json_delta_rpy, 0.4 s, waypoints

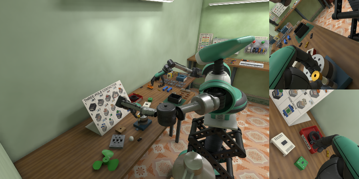R 493 -170 1008, 1 0 -100, 94 34 0, 88, tips 15 -5 125, 24 98 125, 7 98 126, -10 40 66, -21 39 59. L 507 233 918, -3 -19 -98, 45 87 -18, 16, tips 14 -31 123, 24 -61 126, 7 -64 126, -10 -43 56, -22 -42 51. Base. Camera 112 1028 1578, 42 -79 -44, -89 -45 -4

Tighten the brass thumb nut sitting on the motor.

{"right": {"position": {"x": 0.1, "y": 0.1, "z": -0.4}, "thumb": {"thumb_x": -0.4, "thumb_y": -0.8, "thumb_z": 0.1}, "middle": {"middle_x": 0.0, "middle_y": -0.2, "middle_z": 0.0}, "ring": {"ring_x": 0.0, "ring_y": 0.0, "ring_z": 0.2}, "little": {"little_x": 0.5, "little_y": 0.3, "little_z": -0.9}}, "left": {"position": {"x": -0.2, "y": -0.2, "z": 0.5}, "rotation": {"roll": 2.2, "pitch": -8.8, "yaw": -49.0}, "grip": 0.01, "thumb": {"thumb_x": -0.5, "thumb_y": -9.5, "thumb_z": -2.8}, "index": {"index_x": -1.7, "index_y": 9.5, "index_z": -3.1}, "middle": {"middle_x": -0.7, "middle_y": 11.0, "middle_z": -5.5}, "ring": {"ring_x": -0.1, "ring_y": -0.3, "ring_z": -0.2}, "little": {"little_x": 0.5, "little_y": 0.3, "little_z": 0.6}}, "base": {"forward": 0.0, "left": -0.1, "turn_left": 0.0}}
